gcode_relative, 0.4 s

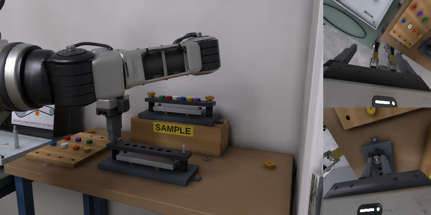R 373 -208 78, 0 0 -100, 94 -34 0, 23. L 367 168 244, 0 0 -100, 0 -100 0, 110. Base. Camera -471 -427 347, 97 9 -21, 9 -100 0

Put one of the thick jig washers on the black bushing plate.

T1 G91 G1 X-0.2 Y0.0 Z-9.5 A0.0 B0.0 C0.0 S12.8
